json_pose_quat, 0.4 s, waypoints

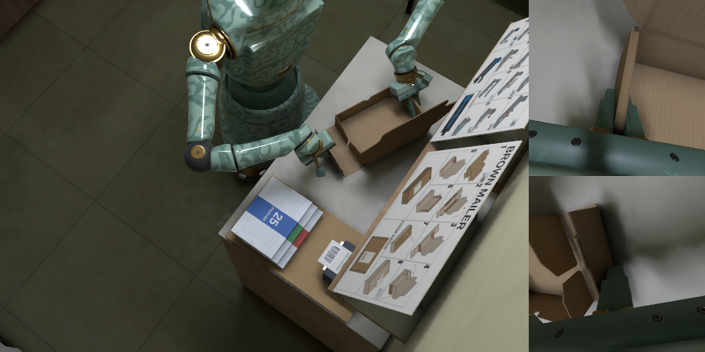R 502 -113 36, 7 39 -92, -14 -91 -39, 0. L 565 208 23, 63 -11 -77, -14 -99 2, 9. Base. Camera 1003 -632 1725, -31 18 -93, 61 79 -5
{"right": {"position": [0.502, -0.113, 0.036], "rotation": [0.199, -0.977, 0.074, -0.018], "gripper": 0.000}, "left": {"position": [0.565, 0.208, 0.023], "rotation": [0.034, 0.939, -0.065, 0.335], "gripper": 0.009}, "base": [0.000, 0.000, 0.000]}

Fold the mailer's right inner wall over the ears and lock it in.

{"right": {"position": [0.505, -0.091, 0.054], "rotation": [0.216, -0.974, 0.070, -0.018]}, "left": {"position": [0.567, 0.207, 0.019], "rotation": [0.026, 0.935, -0.067, 0.347], "gripper": 0.000}}
